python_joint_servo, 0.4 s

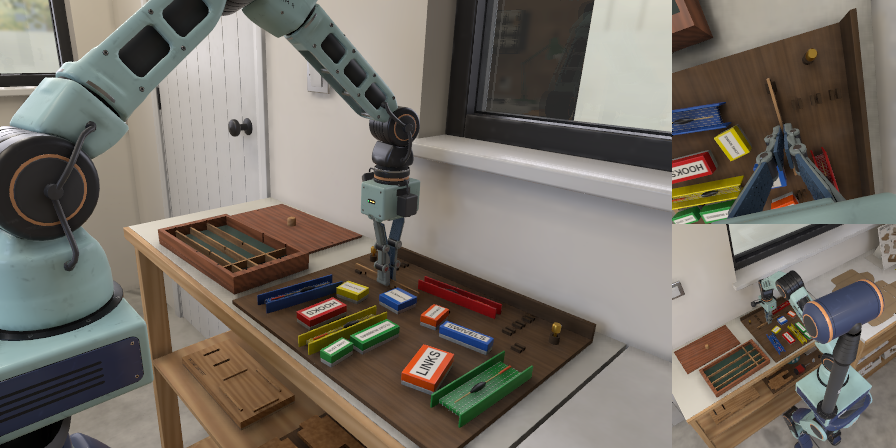R joints -12 46 -18 90 17 47 77, 578 -8 32, 0 -1 -100, 100 0 0, 3. Torso joints 343. Base. Camera -46 -588 433, 61 72 -34, 76 -65 1
arm.servo_j([-0.212, 0.795, -0.321, 1.578, 0.305, 0.821, 1.338])
arm.gripper.move(0.003)
torso.move(0.343)
base.move(0.000, 0.000, 0.000)

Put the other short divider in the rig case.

arm.servo_j([-0.217, 0.771, -0.329, 1.576, 0.298, 0.847, 1.343])
arm.gripper.move(0.000)
